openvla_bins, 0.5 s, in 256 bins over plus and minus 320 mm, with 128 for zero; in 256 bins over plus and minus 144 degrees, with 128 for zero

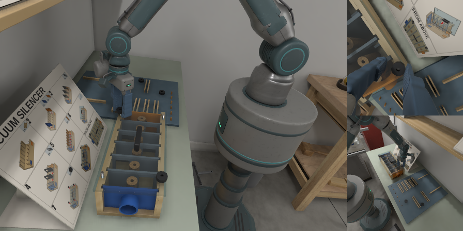R -203 -29 838, -15 80 58, -67 -51 53, 44. Base. Camera 621, 14 -80 -58

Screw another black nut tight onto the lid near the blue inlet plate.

134 106 122 129 121 123 124 128 128 128
